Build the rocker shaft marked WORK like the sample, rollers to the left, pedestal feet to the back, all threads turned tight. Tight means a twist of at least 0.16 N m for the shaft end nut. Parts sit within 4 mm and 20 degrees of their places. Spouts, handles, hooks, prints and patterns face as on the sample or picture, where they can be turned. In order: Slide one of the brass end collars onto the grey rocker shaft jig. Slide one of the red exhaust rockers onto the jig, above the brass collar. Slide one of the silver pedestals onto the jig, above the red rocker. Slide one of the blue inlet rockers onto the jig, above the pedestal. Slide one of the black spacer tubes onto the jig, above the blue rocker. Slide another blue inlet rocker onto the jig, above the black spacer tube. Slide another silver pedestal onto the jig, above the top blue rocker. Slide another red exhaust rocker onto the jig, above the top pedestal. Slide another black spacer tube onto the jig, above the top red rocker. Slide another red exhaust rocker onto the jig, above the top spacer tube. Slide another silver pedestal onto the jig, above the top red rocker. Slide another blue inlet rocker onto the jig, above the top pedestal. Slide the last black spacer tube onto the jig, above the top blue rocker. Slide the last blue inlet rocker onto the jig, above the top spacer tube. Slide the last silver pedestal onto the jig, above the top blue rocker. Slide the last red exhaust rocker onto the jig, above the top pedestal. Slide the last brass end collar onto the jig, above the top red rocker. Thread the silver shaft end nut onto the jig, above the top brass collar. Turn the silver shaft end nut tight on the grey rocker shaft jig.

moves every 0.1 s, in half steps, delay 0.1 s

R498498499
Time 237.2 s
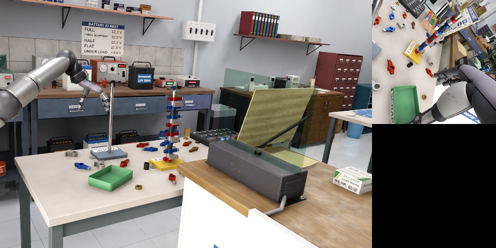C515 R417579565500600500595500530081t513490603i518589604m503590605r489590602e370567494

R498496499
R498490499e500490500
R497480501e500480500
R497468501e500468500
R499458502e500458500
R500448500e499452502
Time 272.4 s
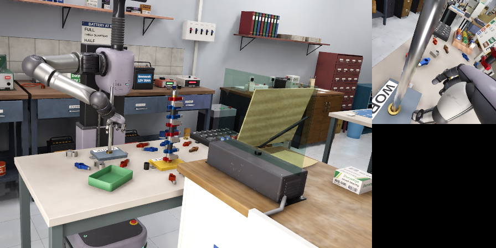C515 R431614614483593533589500545038t513505604i513573605m506537562r492534555e350550595

hold
Rm500500501
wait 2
R500500500
R504506495495498496500
R508514484487492493500
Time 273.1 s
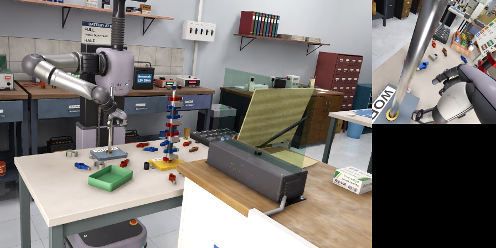C515 R431611615483593533589500545038t513505604i513573605m506537563r492534555e349548596

R515524469477486487500
R521532452464478483500
R527540435453470477500
R533546420442460473500
R540548406430450471500
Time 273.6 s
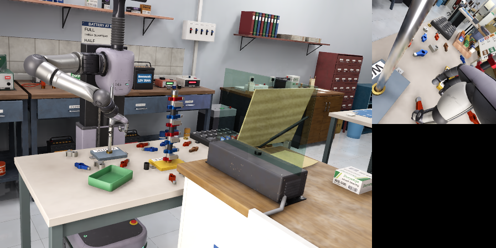C515 R435618605492599509582502557038t513505604i513573605m506537563r492534555e352549594

R547546392418438468500
R558540380409426469500
R564532374399416472500e553494477
R573520373390404475500e561492477
R583506377382394479500
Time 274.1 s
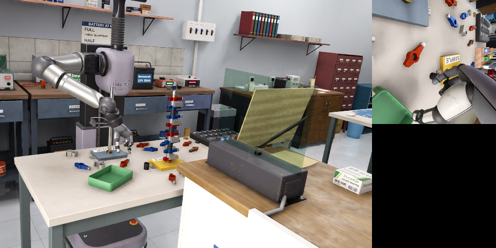C515 R448626578525584452548533582038t513505604i513573605m506537563r492534555e361549590

R594490387376384485500
R600478404371376492500
R607468428367370499500
R609464452365364504500
R607466479362362510500e572494494
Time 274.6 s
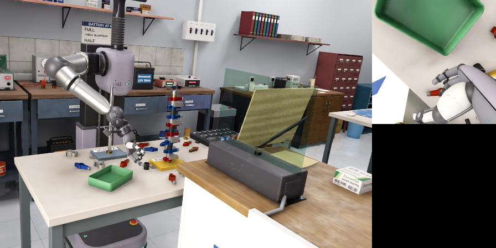C515 R470622556582526450492593535038t513505604i513573605m506537563r492534555e376548586

R599472502363362515500e569500497
R589480524364362517500e566502500
R576490538370366519500
R560504545376370519500
R547514547383376519500
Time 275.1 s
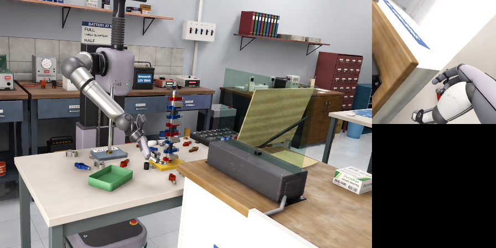C515 R491618561592525529502572431038t513505604i513573605m506537563r492534555e391546585

R531522545391382520500e556500510
R520526539400390519500e554496511
R510526531410400519500
R504524525422410517500
R500522517435422515500
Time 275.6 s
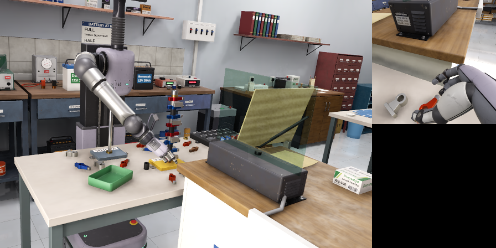C515 R495624570546571553564515424038t513505604i513573605m506537563r492534555e403546587

R498518512447436513500
R495514507461452509500
R496508505472468507500
R499504504486482503500
R499500502493492502500
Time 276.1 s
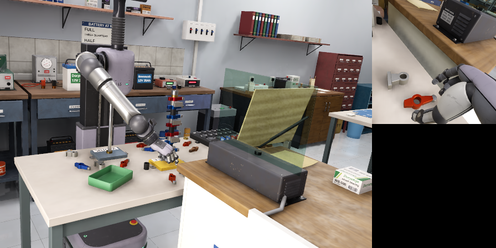C515 R493629571520590539589500454038t513505604i513573605m506537563r492534555e409546589

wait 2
R501498503500500500500
hold
R503500503t500504500i500497500
R513518505t500505500i500495500
R527540508
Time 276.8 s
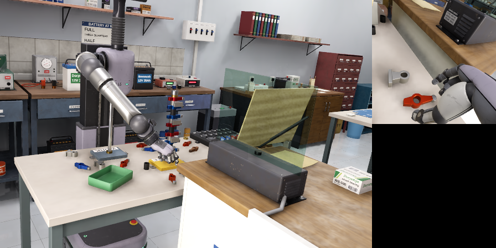C515 R493629571519591538590500456036t513506604i513572605m506537563r492534555e409546589

R528556510500502500500t500505500i500495500
R523560508t499504500i499495500
R513552505t499504500i500495500
R507544505t499504500i500495500
R503536503t500504500i500494500
